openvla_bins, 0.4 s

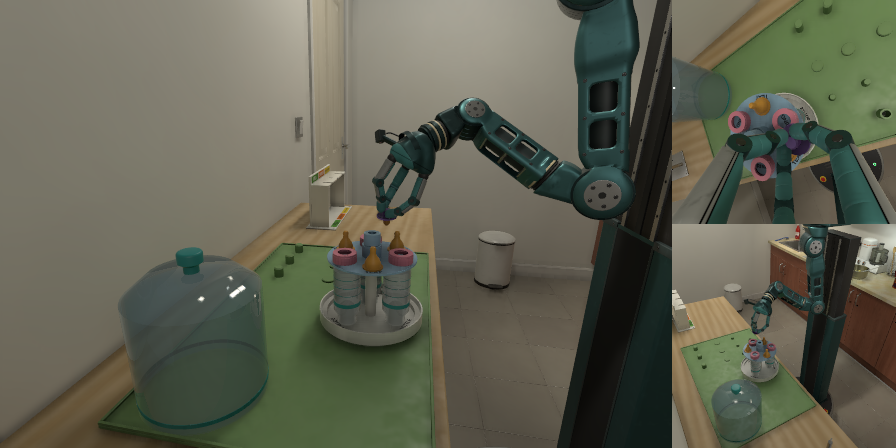R 97 -34 776, -47 85 23, 82 34 46, 8, tips 0 -3 150, 14 8 152, -15 9 152. Base. Camera 421, -1 -96 -30

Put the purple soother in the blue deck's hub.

105 125 77 104 100 119 0 128 128 128 128 128 128 128 128 128 128 128 128
